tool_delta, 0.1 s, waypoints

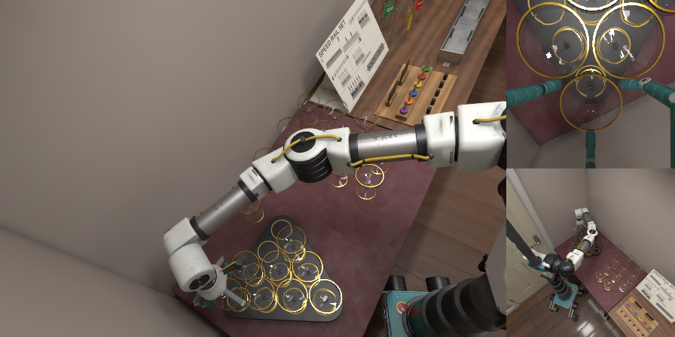R -269 935 169, 0 100 0, -4 0 -100, 94, tips 0 -53 199, 46 26 200, -46 27 200. Base. Camera 1069, -17 83 53, 98 20 0

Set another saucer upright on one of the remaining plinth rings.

R500500494501500500501t500500500i501500500m499500500 B500500500
